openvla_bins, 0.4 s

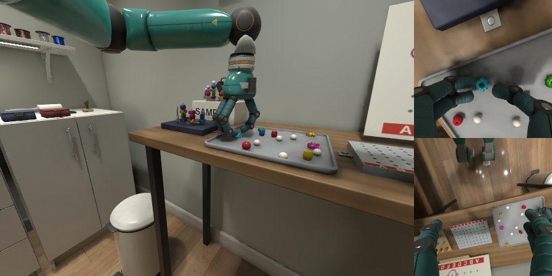R 169 -160 91, 0 96 28, -70 -20 68, 126, tips 0 -75 146, 12 74 147, -12 74 147. L 79 -12 397, 0 96 29, 85 -16 51, 24, tips 0 21 130, 12 -20 130, -12 -20 131. Base. Camera 917, 0 -96 -28

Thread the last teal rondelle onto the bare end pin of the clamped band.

128 128 128 128 128 128 255 128 128 128 128 128 128 128 128 128 128 137 131 128 128 128 26 128 122 128 128 132 128 128 132 128 128 128 128
